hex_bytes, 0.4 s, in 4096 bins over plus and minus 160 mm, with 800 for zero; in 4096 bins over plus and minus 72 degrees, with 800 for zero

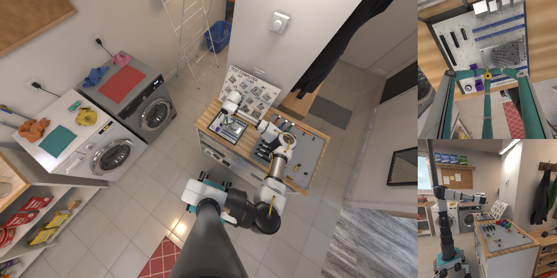R 142 974 510, 1 100 -2, 17 -2 -98, 13, tips 0 -12 199, 11 7 199, -13 8 199. Base. Camera 1062, 0 93 36, 100 0 0

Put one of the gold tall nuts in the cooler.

7FA80D85581F803800FFF800800800800800800800800800800800800
